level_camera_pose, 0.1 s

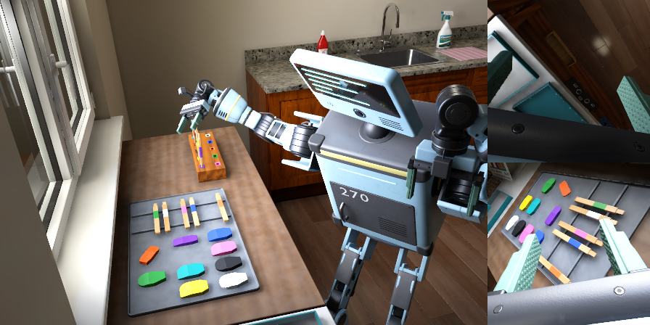R -255 646 1518, -30 41 -86, -82 35 45, 62. L 382 518 764, 0 100 0, 79 0 -61, 110. Base. Camera 903, -3 47 88, 100 6 0
R436661630470541414418535545062 L595629441500600500579500439110 B500500500

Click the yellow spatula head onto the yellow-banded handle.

R433661614490546412418546534062 L596630441
